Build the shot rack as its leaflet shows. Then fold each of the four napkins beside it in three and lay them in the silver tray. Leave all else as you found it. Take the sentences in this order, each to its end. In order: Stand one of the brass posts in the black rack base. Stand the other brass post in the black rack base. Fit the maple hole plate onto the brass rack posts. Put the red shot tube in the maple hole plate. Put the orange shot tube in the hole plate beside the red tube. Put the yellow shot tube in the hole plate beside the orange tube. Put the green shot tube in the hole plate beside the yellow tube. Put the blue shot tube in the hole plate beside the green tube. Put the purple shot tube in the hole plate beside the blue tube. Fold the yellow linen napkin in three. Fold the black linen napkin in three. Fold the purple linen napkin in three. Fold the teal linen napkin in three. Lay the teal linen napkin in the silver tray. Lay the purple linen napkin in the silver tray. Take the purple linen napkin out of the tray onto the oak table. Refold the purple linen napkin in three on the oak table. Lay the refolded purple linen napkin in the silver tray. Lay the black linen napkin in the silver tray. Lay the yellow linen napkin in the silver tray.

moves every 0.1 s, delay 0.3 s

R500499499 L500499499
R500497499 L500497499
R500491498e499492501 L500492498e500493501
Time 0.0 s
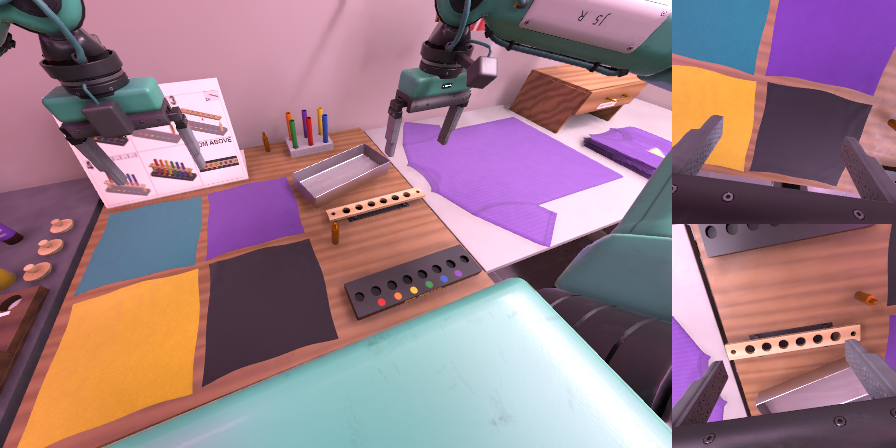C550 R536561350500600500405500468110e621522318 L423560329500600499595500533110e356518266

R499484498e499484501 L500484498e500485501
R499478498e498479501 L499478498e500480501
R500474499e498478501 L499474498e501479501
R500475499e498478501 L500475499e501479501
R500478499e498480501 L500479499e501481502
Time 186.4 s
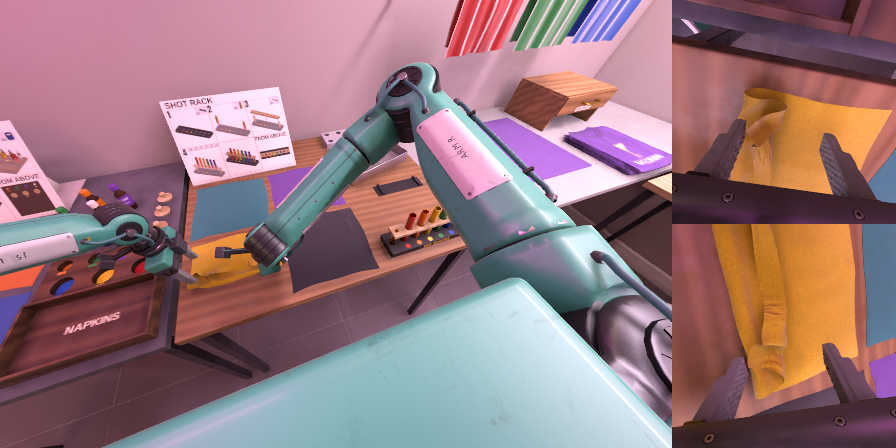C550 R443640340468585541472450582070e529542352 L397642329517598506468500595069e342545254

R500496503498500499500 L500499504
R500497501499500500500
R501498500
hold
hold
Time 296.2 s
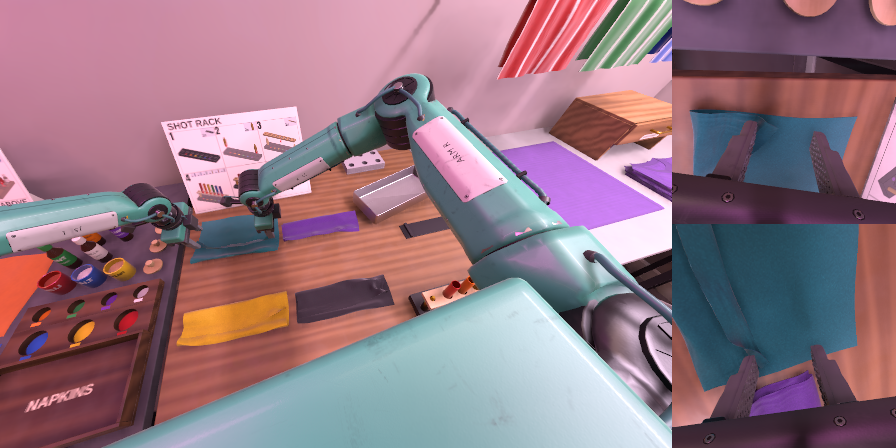C550 R443645369495597522486477596050e528547353 L388645358499597523486477596050e351549270

R499503506496500500500 L501502506495500499500
R500501505497500499500 L501501505496500500500
R500500503497500499500 L501500503
R500500501 L501499501499500500500
hold
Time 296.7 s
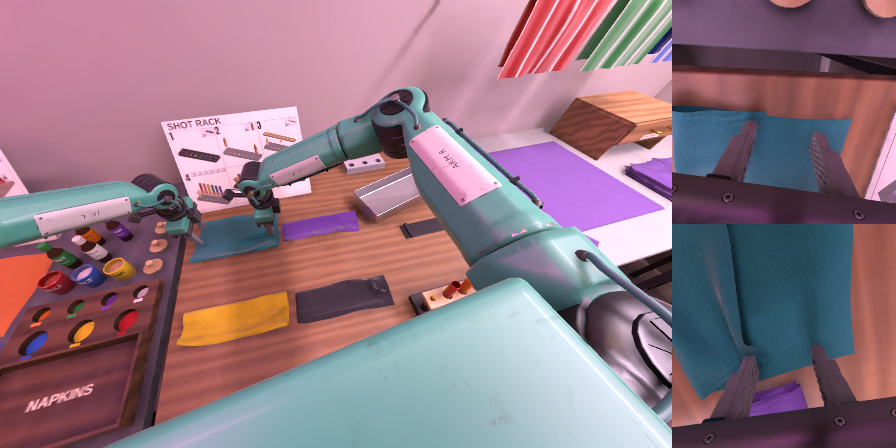C550 R442647373496599513486487598050e528552353 L388647362500599513486487598050e355552276

hold
hold
R499499500500500501500 L500498500500499499500
R497498501500499502500 L500497501499499498500
R494498502499498502500 L500495502498498497500
R492498504498498502500 L500494504498498496500
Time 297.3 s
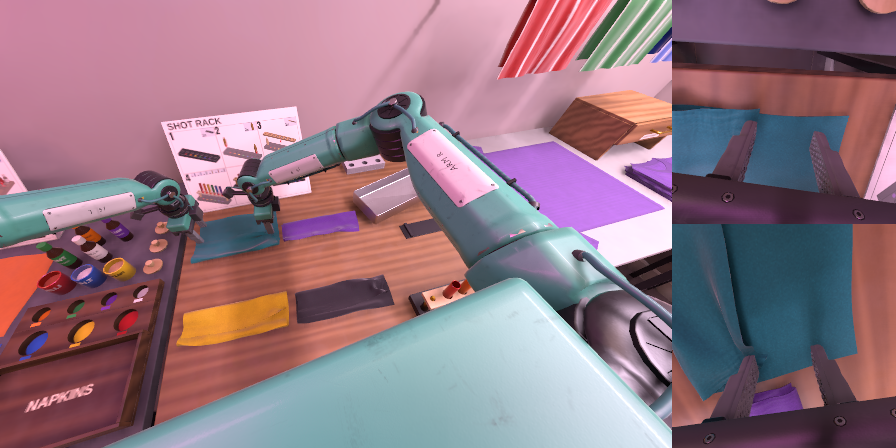C550 R442647374497599510486490598050e527553353 L388647363501599511486490598050e356552278

R492499506498498501500 L500494505498498496500
R494499508498498501500 L500495506498498497500
R497498509497498501500 L500496507498498499500
R500497510497499500500 L501497508498499500500
R502496510498499499500 L501498508498499500500
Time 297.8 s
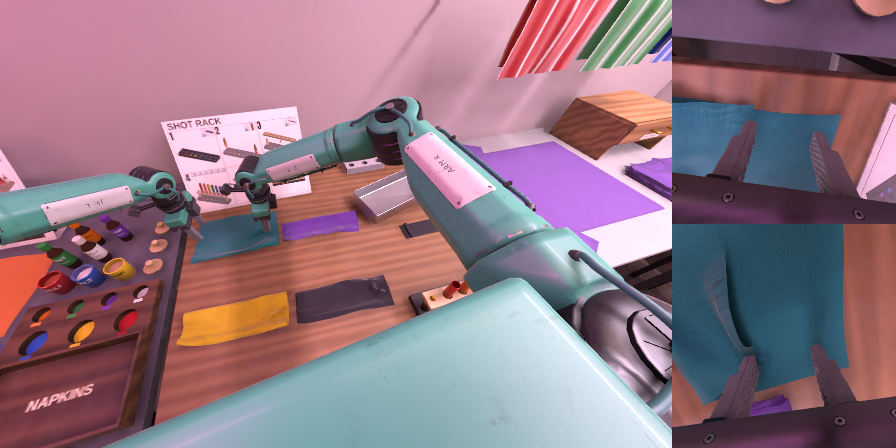C550 R438647376494600507483492598050e525555352 L387646365506600508482494598050e357553279

R503496510498498500500 L501499508498499500500
R504496509497498500500 L500499507498499500500
R505496508 L501498506498499501500
R504496506499499500500 L501498505
R503496504499499500500 L501499503
